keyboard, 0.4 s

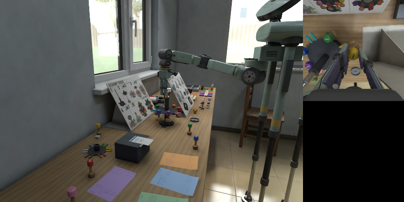R 88 258 1223, 0 100 0, 39 0 92, 23. Base. Camera 436, 0 25 97, 100 0 0

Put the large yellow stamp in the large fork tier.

> f42 s11 x22
